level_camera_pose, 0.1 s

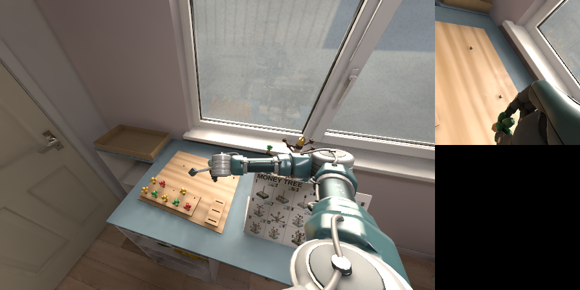R -17 572 440, 4 100 2, -22 -1 97, 11, tips 15 28 124, 15 64 125, 7 44 64, -10 42 57, -22 41 52. Base. Head -30 40. Camera 1616, 0 64 76, 100 0 0
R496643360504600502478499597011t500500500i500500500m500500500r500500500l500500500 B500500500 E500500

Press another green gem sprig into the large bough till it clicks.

R508639364504600502466499594000t500508498i501492498m500500499l500501499
